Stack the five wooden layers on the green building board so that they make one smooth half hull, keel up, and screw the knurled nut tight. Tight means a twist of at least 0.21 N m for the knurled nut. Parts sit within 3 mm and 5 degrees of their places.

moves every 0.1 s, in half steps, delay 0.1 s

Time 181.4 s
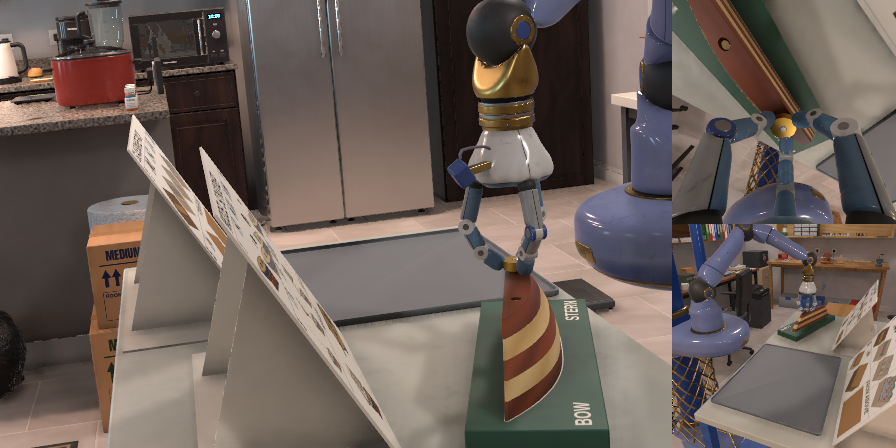C513 R540580531500600500472500596023t500480646i517509644m485512646e602485572

R500498500500520500500e510504492
R501498498499540502500
R501498498499548502500
R500498500500544500500
R500498500500528500500
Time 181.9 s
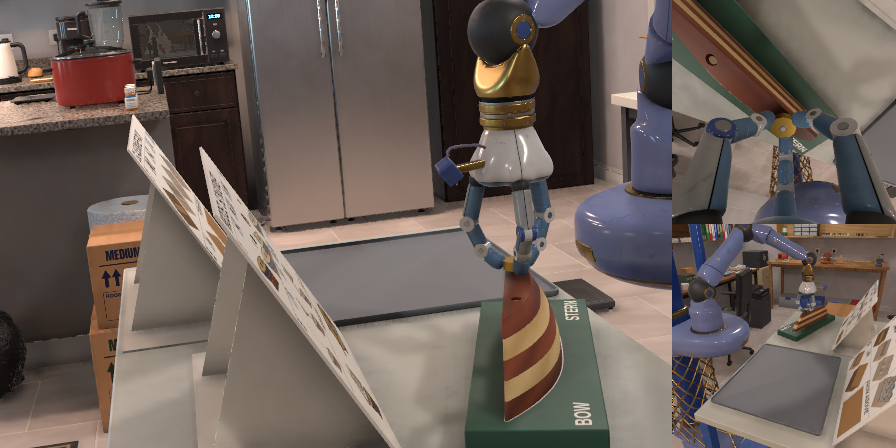C513 R540580531500600500495500600023t500480646i517509644m485512646e604486570

R500498500500512500500t500516492i484501493
Ri481500492m517482487
Rt500513493i480498490m517496492
Rt500509496i486495493m509500497
Rt500502499i496498498m496505504
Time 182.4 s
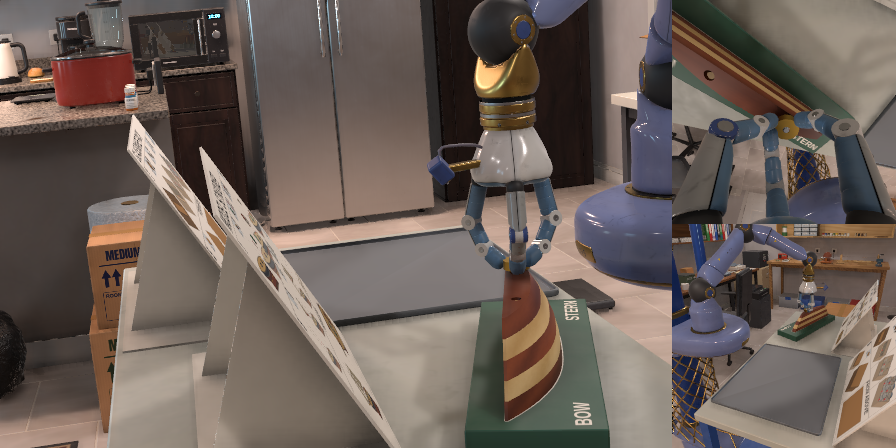C513 R540579530500600499507501600019t500484644i517512644m489488637e605487569

Rt500498501i501499501m492505505
Rt500498500i502500500m492506505
Rt500498500i502501500m492507505
Rt500498499i502502499m492507504
Rt500495500i505504501m488510505
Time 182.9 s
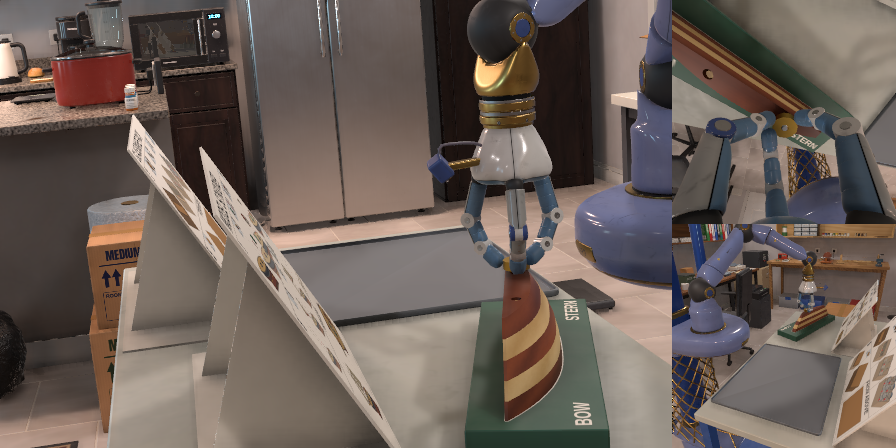C513 R540579530500600499507501600026t500479645i520511645m484489639e605487569

R501502503t500492500i506504501m487518506
Rt500492501m491522505
Rt500496501i501501501m498515503
Ri500500501m502508502
R500500500m503503501
